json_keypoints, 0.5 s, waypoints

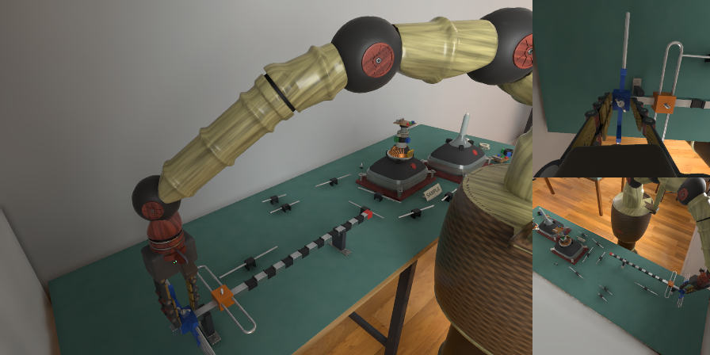R 386 707 873, 0 1 -100, 17 -98 -1, 38. Base. Camera -126 794 1432, 75 -47 -47, -55 -83 -5
{"arm": {"points": [385.6, 706.4, 992.7, 380.7, 736.0, 873.0, 390.8, 678.8, 872.5]}, "base": [0.0, 0.0, 0.000]}

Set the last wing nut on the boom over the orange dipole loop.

{"arm": {"points": [396.8, 676.9, 1034.3, 392.9, 706.6, 914.6, 401.1, 649.1, 914.1]}}
